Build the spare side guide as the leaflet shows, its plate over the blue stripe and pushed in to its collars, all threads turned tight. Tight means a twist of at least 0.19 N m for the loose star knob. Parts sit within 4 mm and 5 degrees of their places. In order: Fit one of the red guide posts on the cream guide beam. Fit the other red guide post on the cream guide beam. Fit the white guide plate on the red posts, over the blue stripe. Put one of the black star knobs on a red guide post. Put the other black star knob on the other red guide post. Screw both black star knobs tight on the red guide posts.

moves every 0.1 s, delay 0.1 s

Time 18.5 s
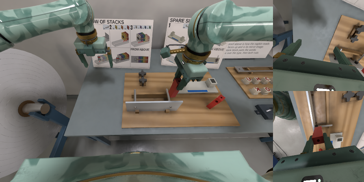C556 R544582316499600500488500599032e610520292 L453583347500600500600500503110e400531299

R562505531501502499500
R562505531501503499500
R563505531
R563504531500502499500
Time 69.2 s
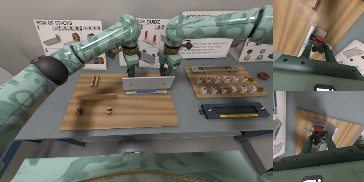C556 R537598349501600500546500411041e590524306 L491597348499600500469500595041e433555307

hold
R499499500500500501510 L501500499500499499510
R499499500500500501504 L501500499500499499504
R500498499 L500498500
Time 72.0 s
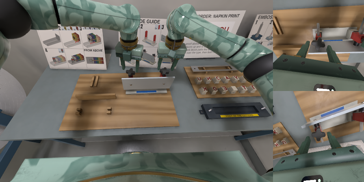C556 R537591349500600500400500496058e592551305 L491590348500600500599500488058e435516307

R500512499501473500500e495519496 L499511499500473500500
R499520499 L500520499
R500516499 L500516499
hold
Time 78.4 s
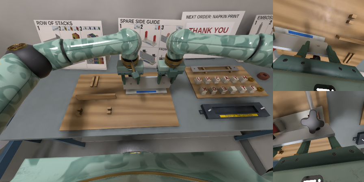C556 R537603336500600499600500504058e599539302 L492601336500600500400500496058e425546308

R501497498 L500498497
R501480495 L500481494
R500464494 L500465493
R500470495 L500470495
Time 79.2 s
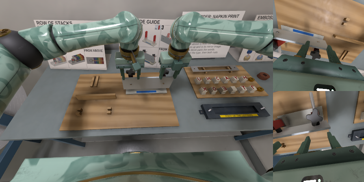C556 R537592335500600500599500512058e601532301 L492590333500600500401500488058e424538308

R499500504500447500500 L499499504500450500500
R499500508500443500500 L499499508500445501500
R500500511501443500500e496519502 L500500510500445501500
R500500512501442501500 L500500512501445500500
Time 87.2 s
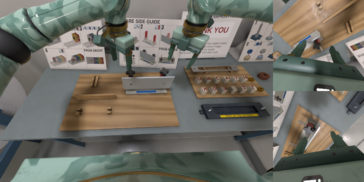C556 R545575339500600499573500432080e604519297 L483573338500600500427500568080e420534307

hold
hold
hold
hold
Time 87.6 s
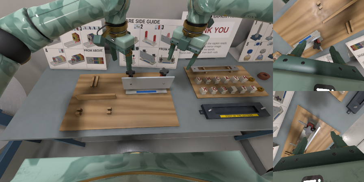C556 R545575339500600499573500432080e604519297 L483573338500600500427500568080e420534307

done
